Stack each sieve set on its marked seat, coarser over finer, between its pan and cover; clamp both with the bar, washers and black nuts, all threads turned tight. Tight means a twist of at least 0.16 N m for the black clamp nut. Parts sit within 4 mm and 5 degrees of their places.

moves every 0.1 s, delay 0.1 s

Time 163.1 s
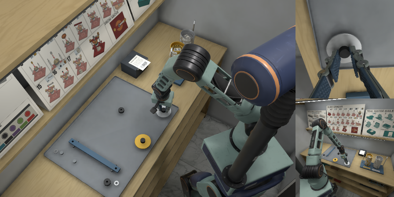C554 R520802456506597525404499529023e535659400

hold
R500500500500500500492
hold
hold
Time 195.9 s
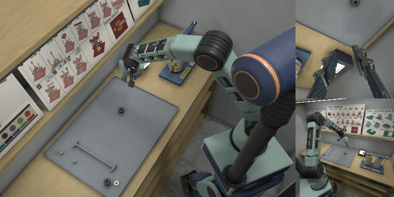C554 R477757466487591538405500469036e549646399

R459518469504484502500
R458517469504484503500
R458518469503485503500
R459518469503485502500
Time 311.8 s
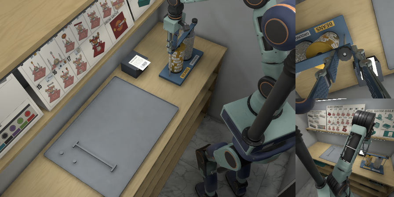C554 R531748514499600500431499428031e597643467

R500499500501556500500e495498493
R500499500501555500500
R500499500500551500500
R500499500500546500500
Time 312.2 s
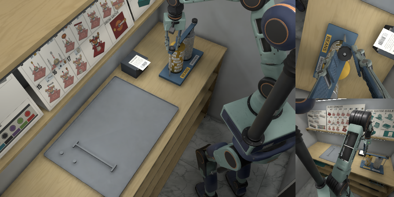C554 R531748514499600500400499503031e594643464

R500499500500536500500
R500499500500526500500
R500499500500522500500
R500499500500521500500
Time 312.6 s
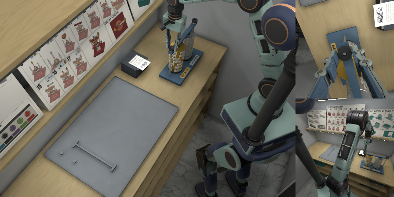C554 R531748514499600500417499555031e592643462

R500499500501521499500
R500499500501521500500
R500499500500522500500
R500499500500522500500
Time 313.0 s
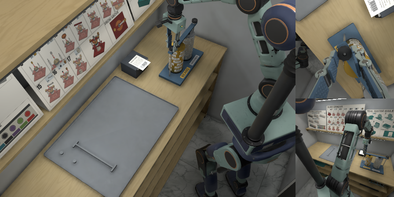C554 R531748514500600501437499578030e590642460

R500500500500522500500
R500500500500521500500
R500500500500521500500
R501500501501521500500
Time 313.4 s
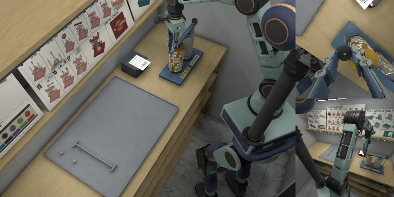C554 R531748514500600500465500594031e589643459

R500500500501521500500
R500500500500520500500
R500500500500513500500
hold
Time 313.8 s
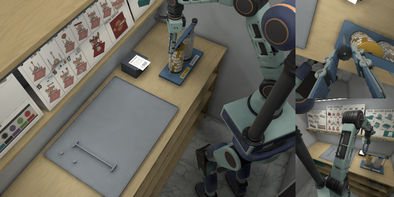C554 R531748514500600500494500600031e588643457

R500500500500502500500
hold
R500500500500501500511
hold
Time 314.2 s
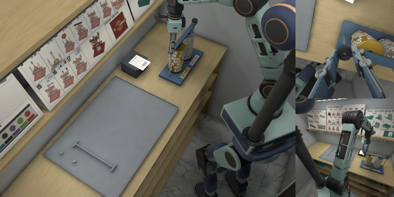C554 R531748514500600500498500600031e587643457

hold
hold
R500499500
R500493500
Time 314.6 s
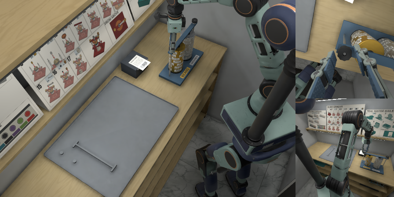C554 R531748514500600500499500600042e587643457

R501485500500500500538
R503477499
R507474496
R518477489
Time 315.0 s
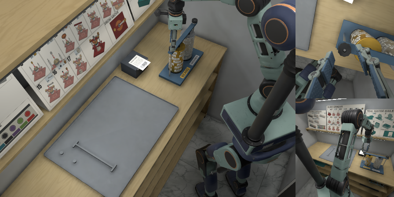C554 R531742514499600500499500600055e589641456

R529483481
R534490478
R533496479
R527500483
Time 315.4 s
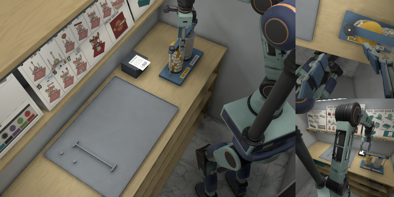C554 R542735507499600501499499600080e600634448

R523500486
R517500489
R513500492
hold
